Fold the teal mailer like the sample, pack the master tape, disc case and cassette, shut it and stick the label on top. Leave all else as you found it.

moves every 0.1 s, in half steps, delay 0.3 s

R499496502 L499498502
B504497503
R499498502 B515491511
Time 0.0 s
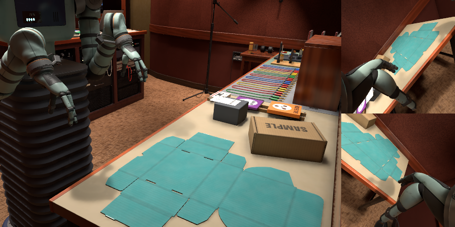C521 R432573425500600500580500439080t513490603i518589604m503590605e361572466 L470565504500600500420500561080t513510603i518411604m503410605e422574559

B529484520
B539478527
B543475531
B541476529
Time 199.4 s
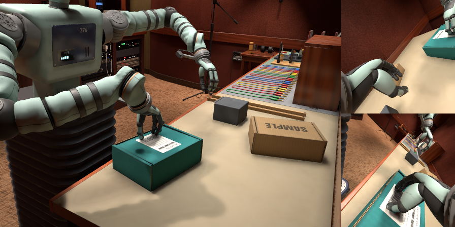C521 R489592442495600505567500575040t512513605i518565605m503565605e413562391 L540573506501597475447522582026t513480605i518441605m503442606e502517603

R463444426500518490500e436478465
R459462403501526486500
R459474390502532484500
R460482385501534483500
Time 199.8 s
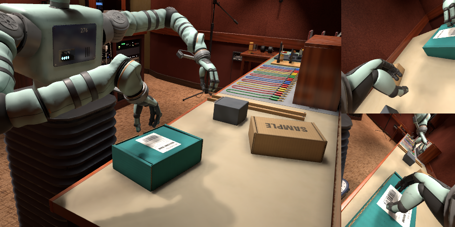C521 R485581435498600505570498572040t512513605i518565605m503566605e405555384 L540573506501597475447522582026t513480605i518441605m503442606e502517603

R460484385501536483500
R463486393501534483500e412498503
R467488406499528484500
R473490426500522487500
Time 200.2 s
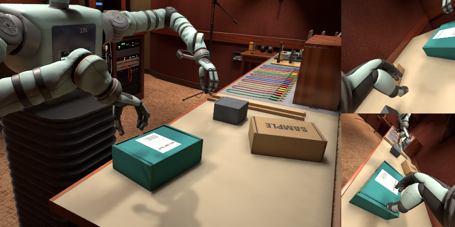C521 R477576411512599505584488553040t512513605i518565605m503566605e381552380 L540573506501597475447522582026t513480605i518441605m503442606e502517603

R482492451499516492500
R491494473498510496500
R496496489
R497498500500500500500
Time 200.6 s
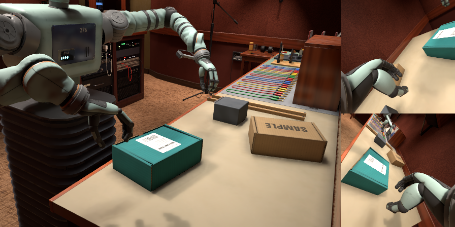C521 R471574392523597502591478535040t512513605i518565605m503566605e369552381 L539573506501597475447522582026t513480605i518441605m503442606e502517603

hold
hold
hold
hold
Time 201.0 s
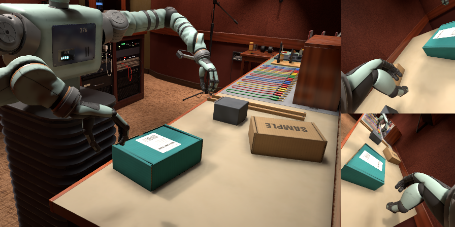C521 R470574390524597501592477533040t512513605i518565605m503566605e368552382 L540573506501597475447522582026t513480605i518441605m503442606e502517603

L498498503
hold
R499496502
L497498500
hold
R499498502
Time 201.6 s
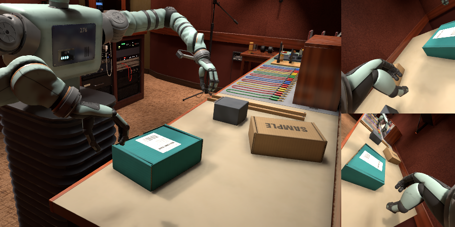C521 R470574390524597501592477533040t512513605i518565605m503566605e368552382 L540573506501597475447522582026t513480605i518441605m503442606e502517603

hold
hold
hold
hold
